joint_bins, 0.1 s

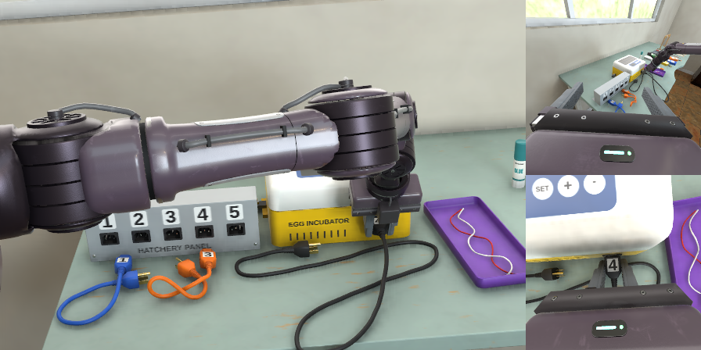R joints 79 94 -99 69 -45 12 -98, 423 -707 39, 44 -9 -89, -20 -98 0, 26. L joints 47 37 -31 140 -60 -24 -84, 403 -60 344, 45 -85 -27, -88 -47 1, 110. Torso joints 682. Camera -641 -266 686, 88 -20 -42, -25 -97 -6

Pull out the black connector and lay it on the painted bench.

128 130 128 130 128 127 128 0 128 128 128 128 128 128 128 255 128
